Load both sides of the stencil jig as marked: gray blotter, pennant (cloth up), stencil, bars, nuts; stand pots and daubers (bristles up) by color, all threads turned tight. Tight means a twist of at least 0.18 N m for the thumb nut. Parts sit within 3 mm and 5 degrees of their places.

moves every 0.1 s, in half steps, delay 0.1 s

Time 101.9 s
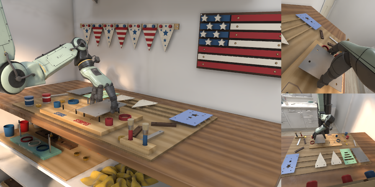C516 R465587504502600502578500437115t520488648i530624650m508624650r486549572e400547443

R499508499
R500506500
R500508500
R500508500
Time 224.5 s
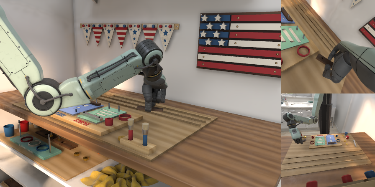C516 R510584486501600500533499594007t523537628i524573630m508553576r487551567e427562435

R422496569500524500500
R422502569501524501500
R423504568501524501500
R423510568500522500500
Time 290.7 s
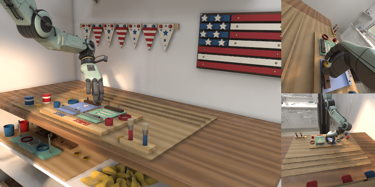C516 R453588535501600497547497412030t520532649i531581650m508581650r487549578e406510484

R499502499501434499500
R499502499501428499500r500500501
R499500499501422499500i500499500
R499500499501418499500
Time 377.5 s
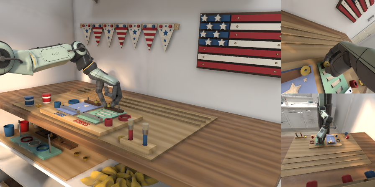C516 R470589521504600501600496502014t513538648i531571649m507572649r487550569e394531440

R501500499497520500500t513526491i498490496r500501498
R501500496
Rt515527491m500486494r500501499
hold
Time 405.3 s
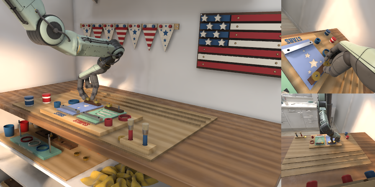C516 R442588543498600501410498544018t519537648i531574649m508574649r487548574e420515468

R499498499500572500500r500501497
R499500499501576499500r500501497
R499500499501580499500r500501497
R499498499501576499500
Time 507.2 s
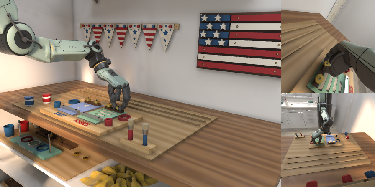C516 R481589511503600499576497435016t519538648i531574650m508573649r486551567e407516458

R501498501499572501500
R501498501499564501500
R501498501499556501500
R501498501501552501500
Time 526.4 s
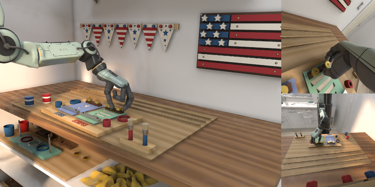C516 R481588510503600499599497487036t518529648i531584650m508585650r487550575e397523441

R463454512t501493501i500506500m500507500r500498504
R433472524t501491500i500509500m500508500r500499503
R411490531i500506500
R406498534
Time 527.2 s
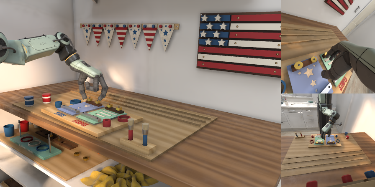C516 R446581521503600500599497486054t519520648i531592650m508593650r487548580e389524439

R404500536
R404500536500500503500
R403502534
R403502534
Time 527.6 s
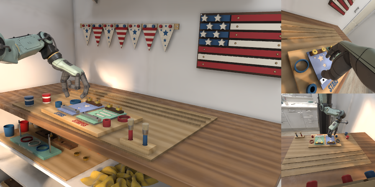C516 R425581528503600500599497486054t519520648i531592650m508593650r487548580e386523443

R404500536499500504500
R404500536
R404500536500500503500
R403500534
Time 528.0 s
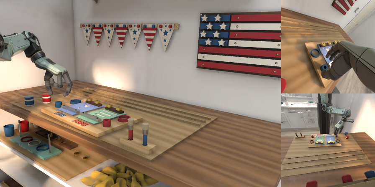C516 R404581536502600500599498486054t519520648i531592650m508593650r487548580e381522451

R403500534500502503500
R404500536
R406500534500500503500
R407500533
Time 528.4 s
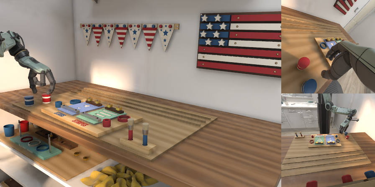C516 R383581543502600500599498485054t519520648i531592650m508593650r487548580e373517461

R417506528500500503500
R440518522
R465522513
R487512504500500503500
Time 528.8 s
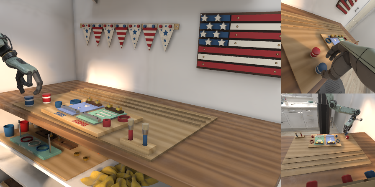C516 R369584548501600500599499484054t519520648i531592650m508593650r487548580e367513469

hold
hold
hold
R500512500
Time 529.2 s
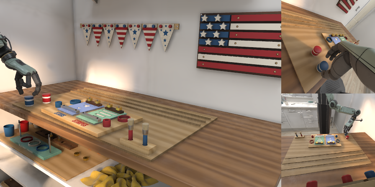C516 R369585548500600500599500485054t519520648i531592650m508593650r487548580e367513469

R500524500
R500528500501500501500
R500526500
R501524499
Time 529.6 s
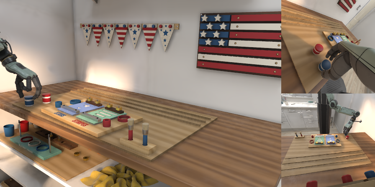C516 R369590548500600500599500485054t519520648i531592650m508593650r487548580e367512470

R501522499t500502500i500499500m500498500
R500514500t500506500i500495500m500495500
R499506501
R500502500t500499500i500499500m500499500
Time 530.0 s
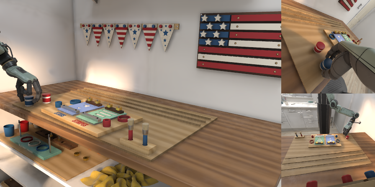C516 R369594548500600500599500485045t519524648i531588650m508589650r487548580e366512471

Rt500503500i500499500m500498500r500500499
Rt500500501r499500500
Rt500504500i500495500m500495500r500500501
Rt500504500i500492500m501495500r500500501
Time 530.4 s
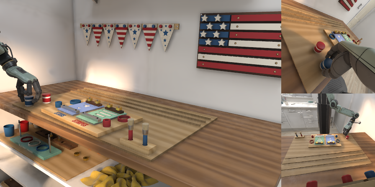C516 R369594548500600500599500485042t519525649i531587650m508586650r486548580e366512471

Rt500505500i500496500m501495500
Rt500504500i500496500m500495500
Rt500501500i500499500m499500500
Rt500504499i500498499m500499499r500500499
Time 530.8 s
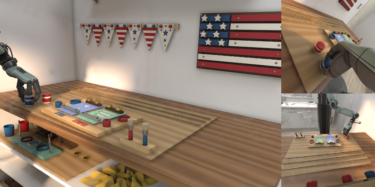C516 R369594548500600500599500485035t519528649i531582650m508582650r486548580e366512471

Rt501508498i499496499m500497499r500500496
Rt501510498i499495499m500496499
R500496500m500496499r500500496
R500492500t500510498i500494499m500495498r500500497
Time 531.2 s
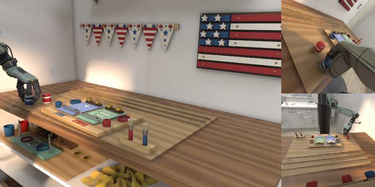C516 R369594548500600500599500485033t520530649i531582650m508582650r487548576e366512470

R500488500r500500497
R500484500m500495499r500501497
R500478500t501510498i499495499r500501497
R500478500
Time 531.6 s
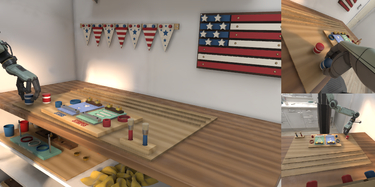C516 R369590548500600500599500485033t519530648i531581650m508582650r486549572e367512469

R500486500r500501497
hold
hold
R525486500r500501498
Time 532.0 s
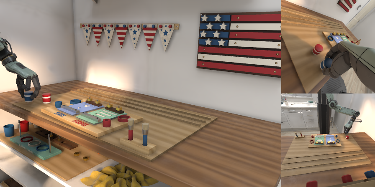C516 R369589548500600500599500485033t519530648i531581650m508582650r486550569e367513469

R552474498
R575468497
R588468498
R596478498
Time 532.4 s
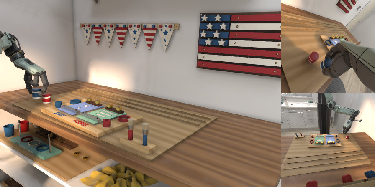C516 R384582548499600500599501485033t519530649i531581650m508582650r486551567e374516465

R599490498499500499500
R599498498
R599502498
R599506498
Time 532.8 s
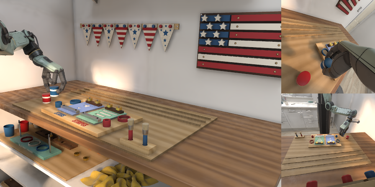C516 R406581548499600500599501485033t519530648i531581650m508582650r486551567e381517462

R596510498500500497500
R581512497
R562510499
R533508501
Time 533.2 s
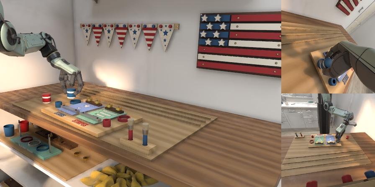C516 R424583547500600499599500485033t519530648i531581650m508582650r486551567e387517463

R510506501
R500504500
R499504499
hold
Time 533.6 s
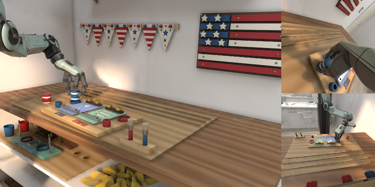C516 R425585547500600499599500485033t519530648i531581650m508582650r486551567e387517463

hold
hold
R500502500499500499500
R499506501
R499506501
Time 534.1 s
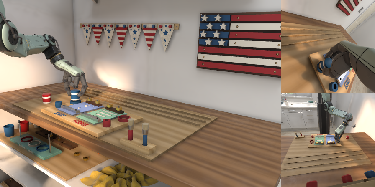C516 R425585547501600499599499485033t519530648i531581650m508582650r486551567e387517463

R500504500
R500506500
R499512499
R500514500
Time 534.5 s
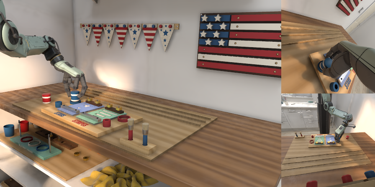C516 R425587547501600499599499485033t519530648i531581650m508582650r486551567e387517464

R500512500
R500506500t502510498m500495498r500501500
R500502500
hold
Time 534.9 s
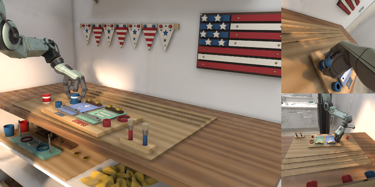C516 R425589547501600499599499485033t520529649i531581650m508581650r486552567e387517464

hold
R500500500t501507499i499496499m500497499
R500502500t500502500i500499500m500499500
Rt500499500i500501500m500501500
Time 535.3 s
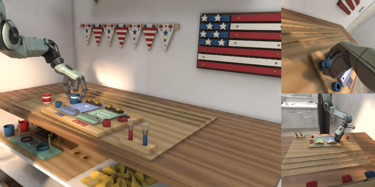C516 R425589547501600499599499485034t520529649i531581650m508582650r486552567e387517464

hold
Rt500499500i500501500m500501500
Ri500501500m500501500
Rt500497500i500503500m500503500
Rt500494500i500507500m500507500r500498503
Rt500492500i500509500m500509500r500497507
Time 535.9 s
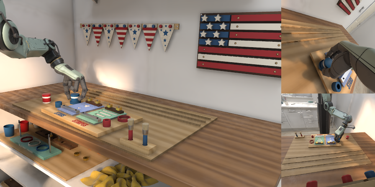C516 R425590547501600499599499485040t520526649i531585650m508585650r486552568e387517464

Rt500495500r500497508
R500482500r500499507
R500448500r500500505
R483432506
